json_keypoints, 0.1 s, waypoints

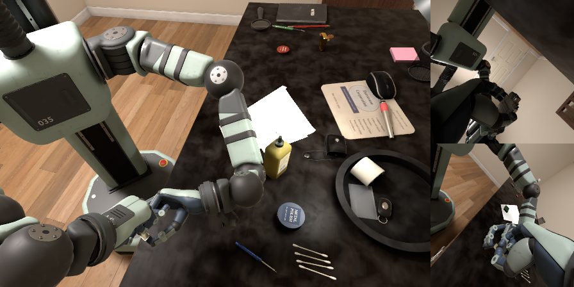R 521 94 160, 1 0 -100, -54 84 0, 0, tips 15 30 90, 16 45 92, 6 37 62, -9 34 56. L 525 101 140, 39 -92 1, 92 39 0, 31, tips 13 -18 104, 19 -61 105, 5 -61 105, -9 -36 47. Camera 739 178 603, -56 22 -80, 47 88 -9
{"right": {"points": [519.9, 94.0, 280.0, 526.2, 85.5, 160.1, 515.4, 102.3, 160.0], "thumb": [14.6, 29.9, 90.3], "index": [16.0, 44.7, 91.9], "middle": [5.5, 36.5, 62.0], "ring": [-8.6, 33.9, 55.7]}, "left": {"points": [478.4, 211.1, 138.6, 548.4, 110.4, 139.8, 501.8, 90.7, 139.9], "thumb": [12.5, -17.8, 104.4], "index": [19.3, -61.1, 105.3], "middle": [5.3, -61.0, 105.5], "ring": [-8.6, -36.2, 46.5]}}

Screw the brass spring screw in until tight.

{"right": {"points": [519.5, 94.1, 279.4, 525.6, 85.5, 159.4, 514.5, 102.2, 159.3], "thumb": [14.3, 33.0, 88.4], "index": [16.8, 41.9, 89.4], "middle": [5.5, 36.6, 59.0], "ring": [-8.6, 33.9, 52.7]}, "left": {"points": [478.0, 211.0, 139.1, 541.1, 107.5, 140.4, 508.1, 93.5, 140.5], "thumb": [14.3, -43.4, 96.4], "index": [18.2, -49.0, 102.4], "middle": [4.9, -47.3, 101.2], "ring": [-8.5, -34.9, 47.7]}}
